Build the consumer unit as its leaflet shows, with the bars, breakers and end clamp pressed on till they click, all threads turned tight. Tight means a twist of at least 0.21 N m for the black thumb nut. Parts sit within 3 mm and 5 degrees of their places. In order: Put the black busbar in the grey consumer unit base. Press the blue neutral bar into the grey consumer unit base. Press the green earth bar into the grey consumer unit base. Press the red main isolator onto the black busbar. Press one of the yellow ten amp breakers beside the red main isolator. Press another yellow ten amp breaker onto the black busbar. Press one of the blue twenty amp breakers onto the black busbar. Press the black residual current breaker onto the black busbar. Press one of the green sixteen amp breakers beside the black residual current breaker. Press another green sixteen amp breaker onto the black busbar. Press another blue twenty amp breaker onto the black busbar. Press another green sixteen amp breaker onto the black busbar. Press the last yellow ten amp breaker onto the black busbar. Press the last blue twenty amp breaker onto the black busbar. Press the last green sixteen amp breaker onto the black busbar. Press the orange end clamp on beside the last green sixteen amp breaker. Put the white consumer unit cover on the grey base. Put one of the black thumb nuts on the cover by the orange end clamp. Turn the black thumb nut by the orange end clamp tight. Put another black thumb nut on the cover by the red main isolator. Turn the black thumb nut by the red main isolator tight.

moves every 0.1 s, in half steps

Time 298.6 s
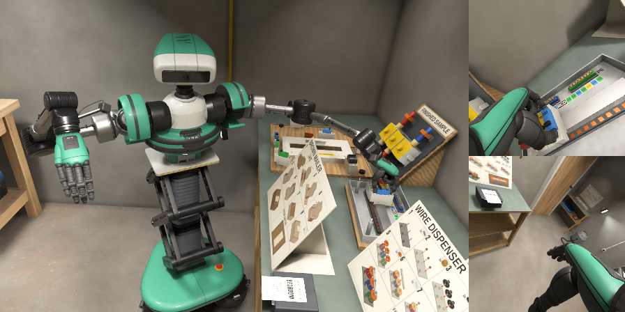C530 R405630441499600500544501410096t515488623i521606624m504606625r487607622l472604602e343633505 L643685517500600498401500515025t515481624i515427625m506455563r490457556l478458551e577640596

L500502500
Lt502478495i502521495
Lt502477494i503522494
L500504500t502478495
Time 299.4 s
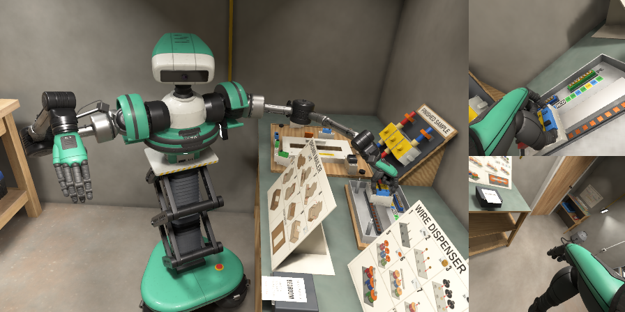C530 R404630441500600500544500410096t515488623i521606624m504606625r487607622l472604602e343633505 L643686517501600497401502515025t514480624i515426625m506455563r490457556l478458551e577640597

Lt503475494i503525493
L504544498t504472493i504528492
L503520501t504471492i504529491
L502498499
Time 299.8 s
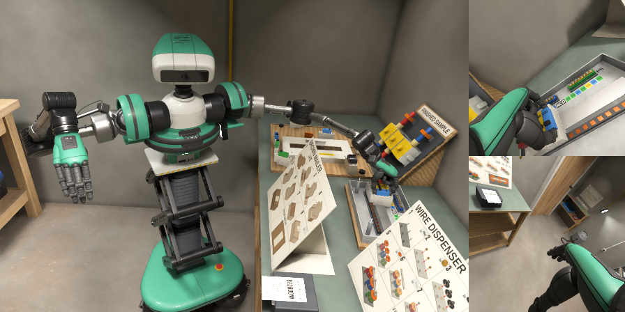C530 R404631441499600500544501410096t515488623i521606624m504606625r487607622l472604602e343633505 L643686517500600497401501515024t514480624i515426625m506455563r490457556l478458551e577640596

L502494499
Lt503473493i504526493
Lt504475494i504522494
L500494500t503479496i503518496
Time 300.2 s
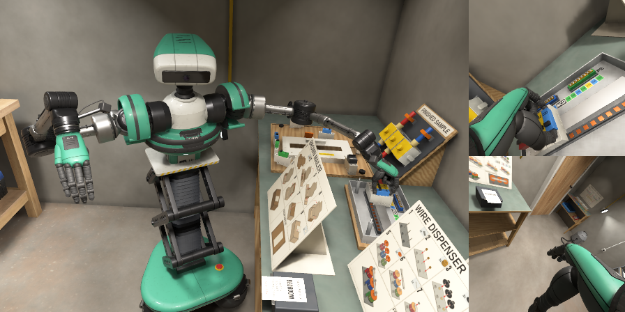C530 R405630441499600500544501410096t515488623i521606624m504606625r487607622l472604602e343633505 L643686517500600498401500515025t514481624i515427625m506455563r490457556l478458551e577640596

Lt502487498i502512498
Lt500496500i500504500
Lt499500500i499500500
Lt499501500i499499500
Lt500501499i500498499
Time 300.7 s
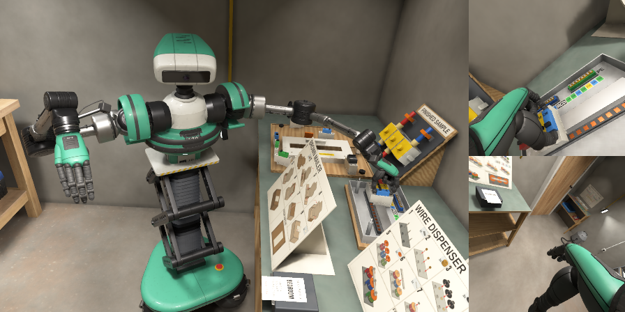C530 R405630441499600500544501410096t515488623i521606624m504606625r487607622l472604602e343633505 L643685517500600498401501515029t513483625i514425625m506455563r490457556l478458551e577640596

Lt500502499i500498499
Lt501506500i500494500m500501502r500501502l500501501
Lt501507500i500493500m500501506r500502504l501502503
Lt501504500r501503505l501502506
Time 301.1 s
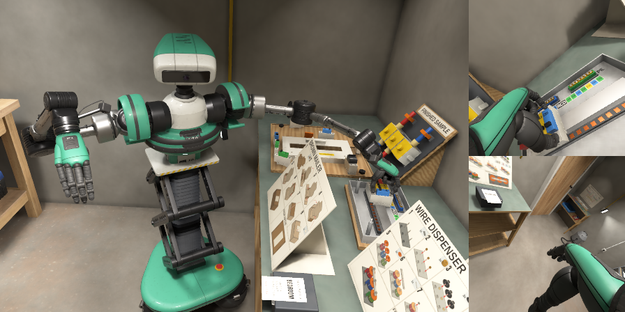C530 R405630441499600500544501410096t515488623i521606624m504606625r487607622l472604602e343633505 L643685517500600498401501515037t514489624i514419625m507456567r490459559l478460553e577640596

Li501498500m500500506r500501506l500500504
Lt501500500m500500505r500500504l500500503
Lm500500505r500499503l500500502
L500494500r500500502
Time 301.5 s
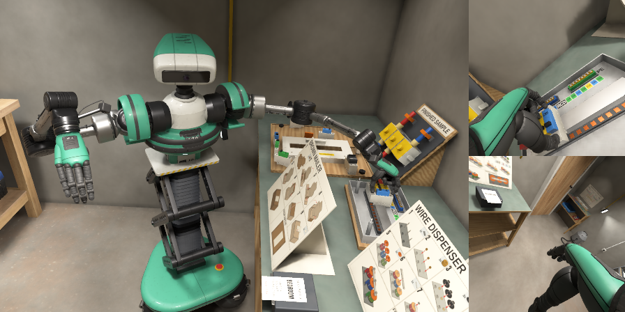C530 R405630441499600500544501410096t515488623i521606624m504606625r487607622l472604602e343633505 L643685517500600498401501515038t515490624i515418625m506456573r490459564l478460558e577640596

L498474501r500500502l500500502
L498444505500502500500
L497412524502514499500r500501501l501500501e500470527
L495398547502528499500
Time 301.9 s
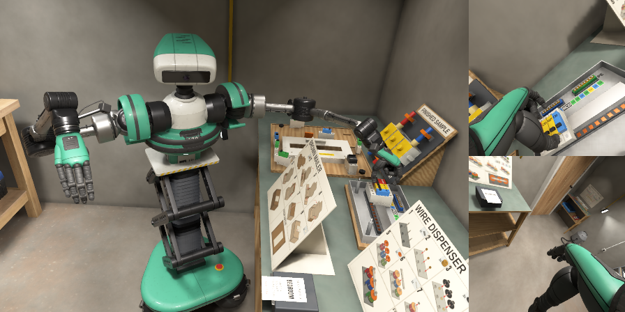C530 R405630440499600501544501410096t515488623i521606624m504606625r487607622l472604602e343633505 L643673519501600499402501521038t515490624i515418625m506456574r490460566l478460559e577637598

L491414583500548500500
L488444609500566500500l500501500
L488474630500578500500
L487492637500582500500
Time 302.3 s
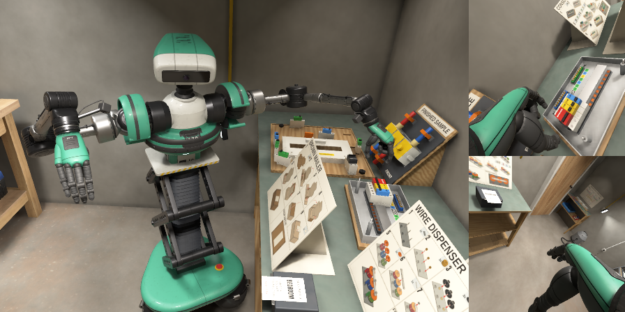C530 R405630441499600500544501410096t515488623i521606624m504606625r487607622l472604602e343633505 L640663542500600500422500563038t515490624i515418625m506456574r490460566l479461559e572631620

L486500640499584498500e452478599
L485506638499584498500
L486524635499582498500
L488546630500578500500
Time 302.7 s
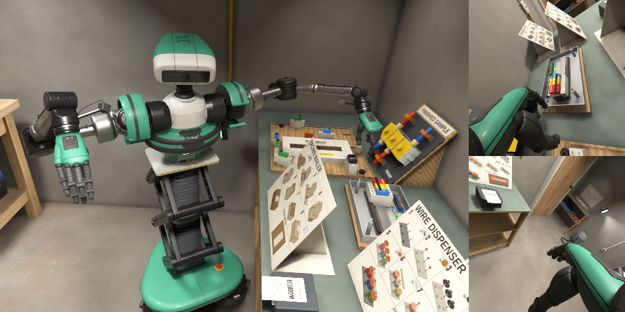C530 R405630441499600500544501410096t515488623i521606624m504606625r487607622l472604602e343633505 L637665569501600499469501595038t515490624i515418625m506456574r490460566l478461559e563628637

L489564620500574500500
L490572604500564500500
L493572566500540500500
L497560529503518501500
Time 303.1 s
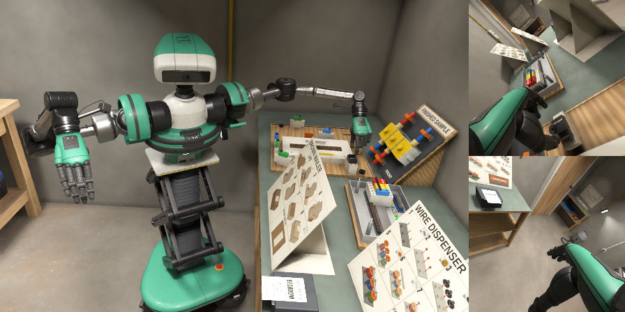C530 R405630441499600500544501410096t515488623i521606624m504606625r487607622l472604602e343633505 L635679587501600499505501600038t515490624i515418625m506456574r490460566l478461559e562629639

L498536505
L500514500
hold
L501500502500500500500
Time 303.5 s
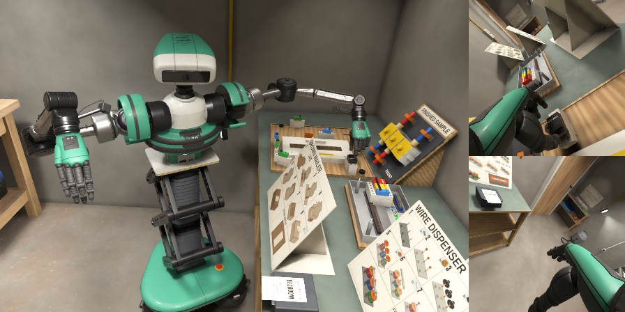C530 R405630441499600500544501410096t515488623i521606624m504606625r487607622l472604602e343633505 L635682587500600500506500600038t515490624i515418625m506456574r490460566l478461559e562630638

hold
hold
L505516502500498500500
L509532504500496500500
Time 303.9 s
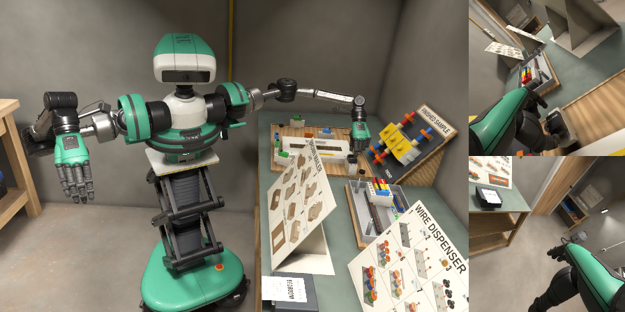C530 R405630441499600500544501410096t515488623i521606624m504606625r487607622l472604602e343633505 L636684588500600500506500600038t515490624i515418625m506456574r490460566l478461559e563630638

L506542504500496500500
L502538504
L499524503
L500508500
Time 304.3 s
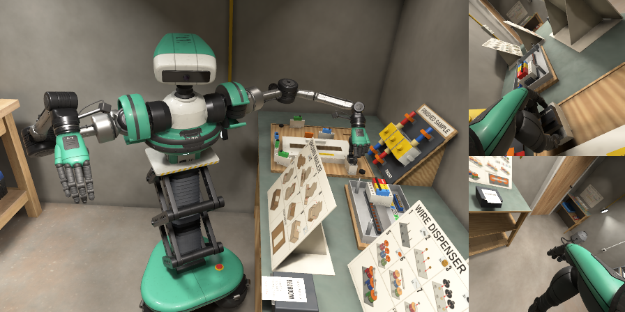C530 R405630441499600500544501410096t515488623i521606624m504606625r487607622l472604602e343633505 L636691588500600500504500600038t515490624i515418625m506456574r490460566l478461559e563630637

hold
hold
Lt500497500i500503500
Lt500491500i500505500
Lt500489500i500505500
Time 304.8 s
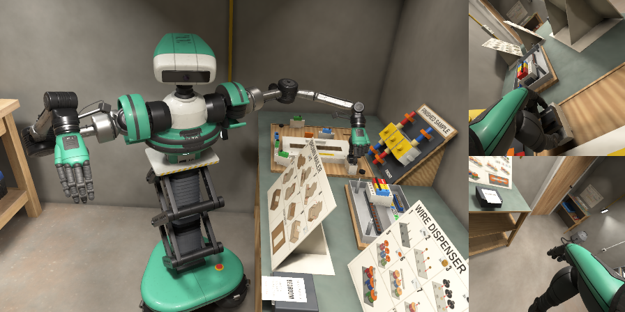C530 R405630441499600500544501410096t515488623i521606624m504606625r487607622l472604602e343633505 L636691588500600500504500600036t515488624i515419625m506456574r490460566l478461559e563630637

Lt500496500i500505500
Lt500502500i500505500
Lt500502500i500500501
Lt501481496i502519496m500500499r500499499l500500499
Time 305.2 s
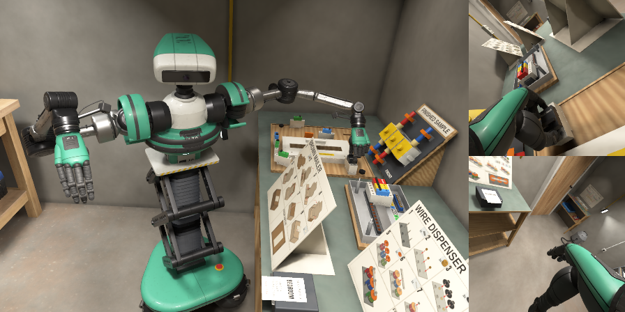C530 R405630441499600500544501410096t515488623i521606624m504606625r487607622l472604602e343633505 L636690588500600500504500600029t515484624i515424625m506456574r490460566l478461559e563630637

Lt504459486i506538486m500500497r500500497l501500498
Lt506448476i508549475l501499497
Lt505453480i508544479m500500497r500500497
Lt504457483i507541482m500500497r500500497l501499497
